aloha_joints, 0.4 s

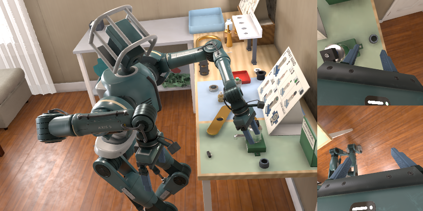R joints 16 124 -2 104 125 -96 10, 317 -450 327, 0 0 -100, 0 -100 0, 110. L joints 104 15 -109 86 -99 62 -117, 565 7 131, 42 -10 -90, -22 -97 1, 59. Torso joints 305. Base. Camera 645 -1052 1023, -35 75 -55, 93 34 -13
[1.808, 0.262, -1.899, 1.509, -1.728, 1.084, -2.039, 0.54, 0.277, 2.159, -0.035, 1.811, 2.190, -1.682, 0.180, 1.00, 0.305, 0.000, 0.000, 0.000]

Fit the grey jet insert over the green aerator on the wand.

[1.689, 0.174, -1.958, 1.384, -1.873, 0.961, -2.016, 0.54, 0.278, 2.159, -0.035, 1.811, 2.190, -1.683, 0.180, 1.00, 0.305, 0.000, 0.000, 0.000]
